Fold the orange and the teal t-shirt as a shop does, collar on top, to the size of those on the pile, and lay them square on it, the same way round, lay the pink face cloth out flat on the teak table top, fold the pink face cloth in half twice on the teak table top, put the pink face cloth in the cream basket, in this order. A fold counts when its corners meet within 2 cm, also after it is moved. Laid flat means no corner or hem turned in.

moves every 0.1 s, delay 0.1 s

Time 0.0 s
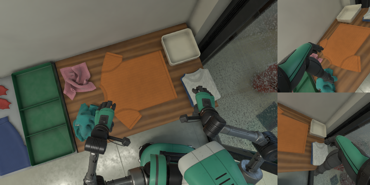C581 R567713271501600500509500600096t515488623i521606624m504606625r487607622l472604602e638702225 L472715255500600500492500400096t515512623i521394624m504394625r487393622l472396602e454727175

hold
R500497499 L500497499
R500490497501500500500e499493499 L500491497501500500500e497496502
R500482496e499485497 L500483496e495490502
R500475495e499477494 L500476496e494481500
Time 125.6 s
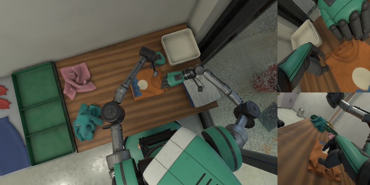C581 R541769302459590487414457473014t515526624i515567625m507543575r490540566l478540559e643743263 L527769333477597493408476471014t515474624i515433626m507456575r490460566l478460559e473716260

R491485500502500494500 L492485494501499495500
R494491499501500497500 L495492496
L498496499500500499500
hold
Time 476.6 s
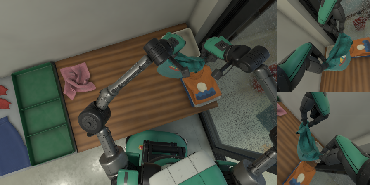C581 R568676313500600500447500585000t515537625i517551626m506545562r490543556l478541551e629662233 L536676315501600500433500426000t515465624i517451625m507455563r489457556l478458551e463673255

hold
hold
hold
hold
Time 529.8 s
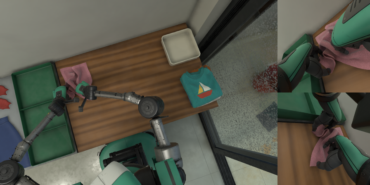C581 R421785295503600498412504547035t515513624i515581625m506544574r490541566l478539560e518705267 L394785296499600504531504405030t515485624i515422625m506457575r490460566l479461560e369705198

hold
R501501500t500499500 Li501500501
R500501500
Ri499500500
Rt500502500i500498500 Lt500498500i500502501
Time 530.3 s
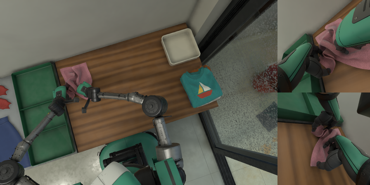C581 R421786295497600501412497547035t515513624i515581625m506544574r490541566l478539560e521706268 L394785295499600504531504405030t515485624i515422625m506457575r490460566l479461560e369704198

Rt500505500i500495500 Lt500495500i500505500
hold
Ri500495500 Lt500495500i500506500
Rt500504500i500495500 Lt500496500
Rt500504500i500495500 Lt500496500
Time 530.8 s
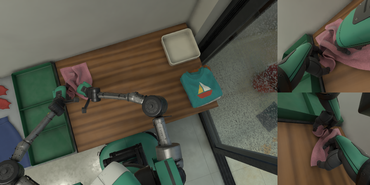C581 R422786295497600501412497547029t515516624i515577625m506544574r490541566l478539560e521706268 L394785296499600504531504405025t515480624i515424626m506457575r490460566l479461560e369704198

Rt500504500i500495500 Lt500496500i500506500
Rt500504500i500495500 L500505498t500496500i500507500
Rt500504500i500495500 Lt499496500
Rt500504500i500495500 Lt500496500i501503499
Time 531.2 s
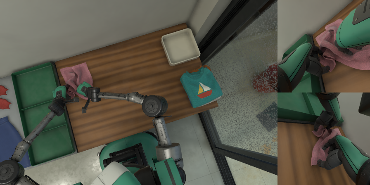C581 R422786295497600501412497547023t515520624i515571625m507544574r490541566l478539560e521706268 L394785296499600504531504405019t515475625i515425626m506457574r490460566l479461560e369704198

Rt500504500i500495500 Lt500496500
Rt500505500i500494500 Lt500496500
Rt500505500i500494500 Lt500496500i500501500
Rt500505500i500494500 Lt500496500i500500501
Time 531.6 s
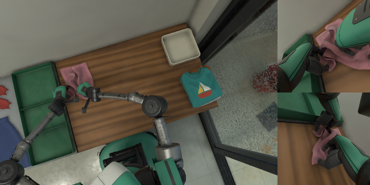C581 R421786295497600501412497546016t515523624i515566626m507544574r490541566l478539560e521706268 L393785296499600504531504405015t515471625i515425625m506457575r490460566l479461560e369704198

Rt500505500i501494500 Lt500496500
Rt500505500i501493500 Lt500496500
Rt500505500i501493500 Lt500496500
Rt500505500i501493500 Lt500495500
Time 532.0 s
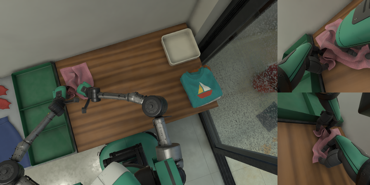C581 R421786295497600501412497546008t515529625i516559626m507544574r490541566l478539560e521706268 L394785295499600504531504405010t515466625i515425626m506457575r490460566l479461560e369704198

Rt500506500i501492499 Lt500495500
Rt500506500i501492498 Lt500495500
Rt500507500i501492498 Lt499495499i500500499
Rt501506498i501495498 Lt499494499
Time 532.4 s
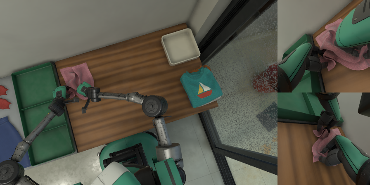C581 R421786295497600501412497546002t515532625i516553626m507544574r490541566l478539560e521706268 L394785295499600504531504405005t515461625i515425626m506457575r490460566l479461560e369704198

Rt501511497i502491497m500500499r500500499l501500499 Lt500495500
Rt501515495i502486495m500500497r500500497l501500497
Ri502486495 Li500499500
Rm500500497r500500497l501500497 Lt500500499i500502500
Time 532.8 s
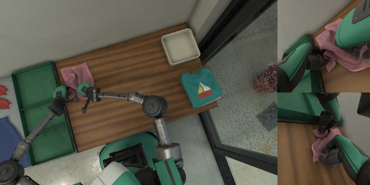C581 R422786295497600501412497547000t515533625i517552626m507544573r490541564l479539558e521706268 L394785296499600504531504405000t515455625i515425625m506457575r490460566l479461560e369704198

Rm500500497r500500497l501500498 Lt501495498i501508500m500500498r500500499l500500498
Rm500500497l500500498 Lt501490497i501512499m500500497r500500497l501500497
Rm500500497r500500497l500500498 Lt501491497m500500497
Rm500500497l500500498 Lm500500497r500500497l501499497
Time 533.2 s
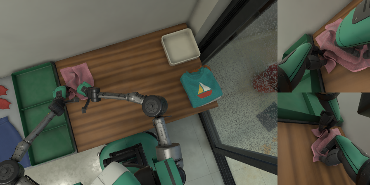C581 R421786295497600501412497547000t515533625i517551625m507544569r490540561l479539555e521706268 L394785296499600504531504405000t516450623i515428625m506457573r490460565l479461558e369704198

Rm500500497r500501497l500501498 Li501506499m500500497r500500497
Rm500500497l500501498 Lm500500497l500500498
Rm500500497 Lm500500497r500500497l500500498
Rm500501498r500501499l500501499 Lm500500497l500500498
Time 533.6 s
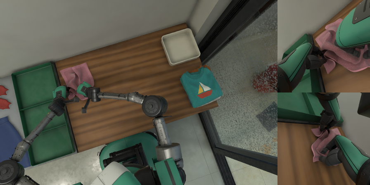C581 R421786295497600501412497547000t515533625i517551625m507544565r490541558l479540553e521706268 L394785296499600504531504405000t516447622i515432625m506456569r490460561l479460555e369704198

Rl500501499 Lm500500497r500499497l500499498
Rr499501499 Lm500500497l500499498
Rr499501499l500501499 Lm500500497r499499498
Lm500500497l500499498
Lr499499499
Lm500499498
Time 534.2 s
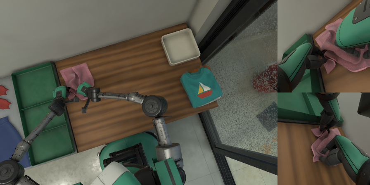C581 R421786295497600501412497547000t515533625i517551625m507545563r490542556l478542551e521706268 L394785296499600504531504405000t516447622i515432624m506456564r490459557l478459551e370704198

Rr500501500 Lr500498499
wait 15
R501498501t501516495i502486494
R502494501500499500500t501518494i503484493
R503490501t501519494i503483493
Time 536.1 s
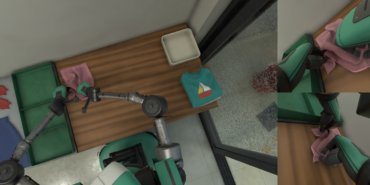C581 R422785295497600501411497546000t515533625i517551626m507545563r490543556l478542551e521706268 L394785296499600504531504405000t516447622i515432624m506455563r490457556l478458551e370704198

R504487501500498500500
R506487501500498500500
R508487502500498500500t501518494
R510488502500497500500
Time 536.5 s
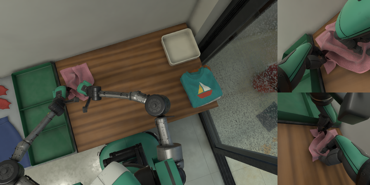C581 R424780295497600501410497544000t516533625i518551626m507545563r490543556l478542551e524704268 L394785296499600504531504405000t516447622i515432624m506455563r490457556l478458551e369704198

R513489503500496500500
R515490502500495500500
R518491502499494500500
R519493502499494500500
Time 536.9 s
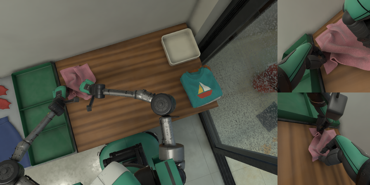C581 R429776296497600501408497539000t516533625i519551626m507545563r490543556l478542551e530702269 L394785296499600504531504405000t516447622i515432624m506455563r490457556l478458551e369704198

R519496502500495500500e518497501
R517499502500495500500
R515501503500495500500
R514503503499496499500
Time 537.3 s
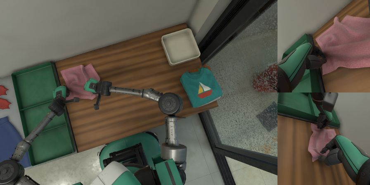C581 R436774297497600501405497532000t516533625i519551626m507545563r490543556l478542551e538701269 L394785296499600504531504405000t516447622i516434624m506455563r490457556l478458551e369705198

R512504502499497499500 Lt500497499
R511505502500497500500 Li500502500
R509506502500498500500
R506504501
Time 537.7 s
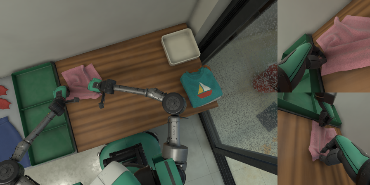C581 R441776298497600501404496528000t515535625i519553626m507545563r490543556l478542551e542703269 L394785296500600504531503405000t516448622i517437624m506455563r490457556l478458551e369705198

hold
hold
R502500501
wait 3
L497501499499500501500t500497499
L497499499499502501500t499511503i499493501m500500502r500502502l500500502
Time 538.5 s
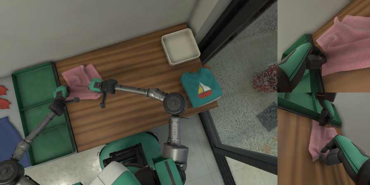C581 R441777298497600501404496527000t515536625i519553626m507545563r490543556l478542551e543704269 L394785295500600503531503405000t516448622i517437624m506455563r490457556l478458551e369705198

L498497499499503500500t499532504i499482502m500502506r500501504l501501503
L499494500500504500500t499542502i499477502m500501506r500502509l500501506
L501492500500505500500t499534499i499480500m500500506l500501504
R500500499500499500500 L502491500500505500500i500491500m500500506
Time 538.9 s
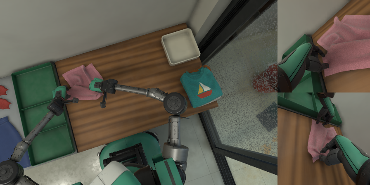C581 R442777298497600501404497528000t515536625i519553626m507545563r490543556l478542551e543704269 L394784295499600503527503404021t515475627i515421626m506456568r490459560l479459554e369704198

L502491500500505500500t500508499i500498500r500500502l500500502
R500500500 L501491501500507500500
L501492501500510500500
L501492500500514500500l500500501
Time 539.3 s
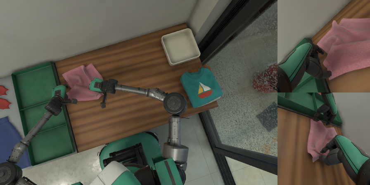C581 R442777298497600501404497527000t515536625i519553626m507545563r490543556l478542551e543704269 L394781295499600503519503402045t515494625i515412626m506456574r490459566l478460558e368702196

L502492499500517500500e498494495
L502493499500518499500e498496495
L502494499501518499500l501501501e499498498
L502495500501518500500
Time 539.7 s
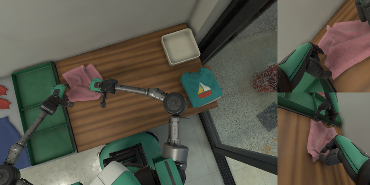C581 R442777298497600501404497527000t515536625i519553626m507545563r490543556l478542551e543704269 L395778295500600502498502400045t515494625i515412626m506456574r490459566l478460558e368701195

L501496500501517500500
L502498500500516500500
L501500499500514500500
L502500499500513500500
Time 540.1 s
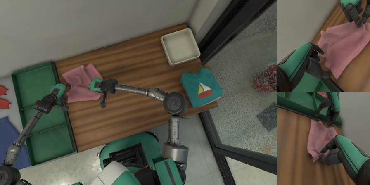C581 R442777298497600501404497527000t515536625i519553626m507545563r490543556l478542551e543704269 L396777295501600502474503403045t515494625i515412626m506456574r490459566l479461559e367702194

L501501499500512500500
L502501500501511500500
L501501500500510500500
L501501500500509500500
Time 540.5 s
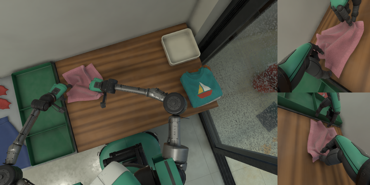C581 R442777298497600501404497527000t515536625i519553626m507545563r490543556l478542551e543704269 L396777295501600502458503409045t515494625i515412626m506456574r490459566l479461559e367706194

L501501500500508500500
L501502499500506500500
hold
hold
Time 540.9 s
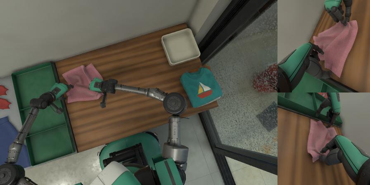C581 R442777298497600501404497527000t515536625i519553626m507545563r490543556l478542551e543704269 L397778295501600502448502414045t515494625i515412626m506456574r490459566l479461559e367708195

hold
L501500499500502500500
L503500498500504500500
L504501496500506500500
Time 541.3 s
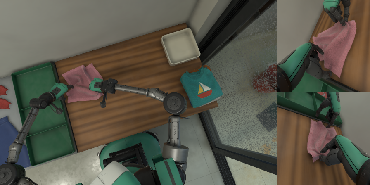C581 R442777298497600501404497527000t515536625i519553626m507545563r490543556l478542551e543704269 L397778295501600502446503416045t515494625i515412626m506456574r490459566l479461559e367708195

L504502495500507500500
L504503495500508501500
L504505495499508501500e501501502
L504506495499508500500e502501504
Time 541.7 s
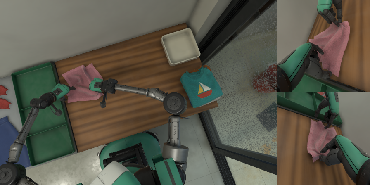C581 R442777298497600501404497527000t515536625i519553626m507545563r490543556l478542551e543704269 L399779293501600502438502422045t515494625i515412626m506456574r490459566l479461559e367710195

L503508496499507500500
L503510497500506500500
L503513497
L502513498500502500500
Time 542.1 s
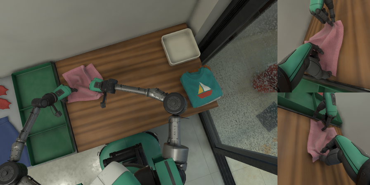C581 R442777298497600501404497527000t515536625i519553626m507545563r490543556l478542551e543704269 L400783291501600501431501428045t515494625i515412626m506456574r490459566l479461559e368711196

L501512499500502500500
L500508499
hold
Lt500495500i500505500m500500499r500500499
